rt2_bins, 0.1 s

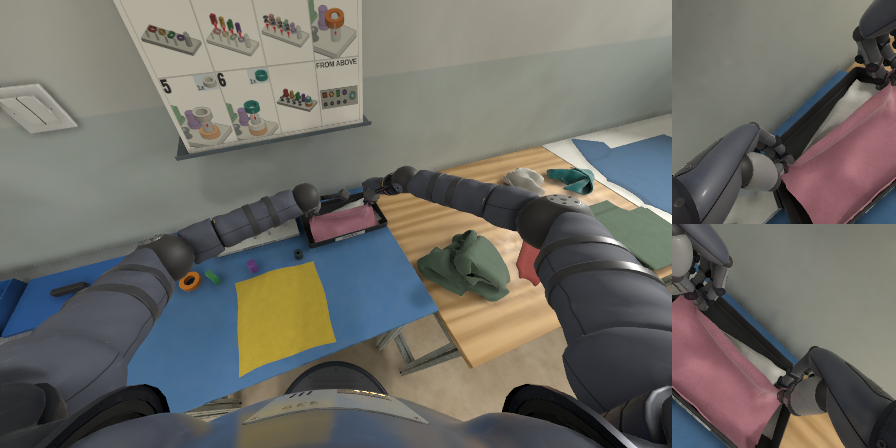R 681 -117 69, 4 3 -100, 87 49 5, 0, tips 11 44 123, 22 51 126, 4 57 124, -12 48 122, -27 50 109. L 627 72 68, 1 -2 -100, -99 -16 -1, 0, tips 16 -53 119, 23 -56 125, 4 -54 123, -12 -52 122, -28 -54 109. Base. Head 0 52. Camera 125 0 660, 62 0 -79, 0 -100 0

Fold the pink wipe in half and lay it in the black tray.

0 129 129 127 128 128 128 255 128 128 128 128 128 128 128 128 128 128 128 128 128 128 128 129 128 128 128 128 128 255 128 128 128 128 128 128 128 128 128 128 128 128 128 128 128 128 128 128 128 128
